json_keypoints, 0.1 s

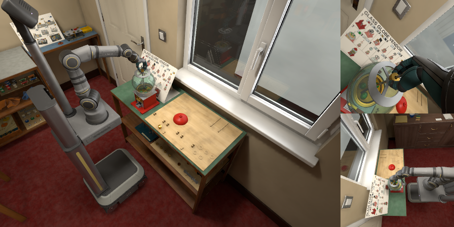R 459 0 1131, -2 1 -100, 100 -4 -2, 17, tips 13 25 104, 20 53 105, 6 55 106. Base. Camera -183 -959 1920, 47 49 -74, 73 -69 0
{"arm": {"points": [461.1, -0.9, 1251.4, 440.7, 0.7, 1131.7, 477.3, -0.9, 1131.1], "thumb": [13.2, 24.7, 103.8], "index": [20.3, 52.8, 105.1], "middle": [5.7, 54.8, 106.0]}, "base": [0.0, 0.0, 0.000]}

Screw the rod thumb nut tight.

{"arm": {"points": [460.0, 0.1, 1252.9, 451.2, 6.7, 1133.0, 468.3, -6.6, 1132.9], "thumb": [13.6, 35.6, 100.5], "index": [18.5, 45.5, 103.0], "middle": [5.3, 44.2, 101.6]}, "base": [-0.1, 0.1, 0.000]}
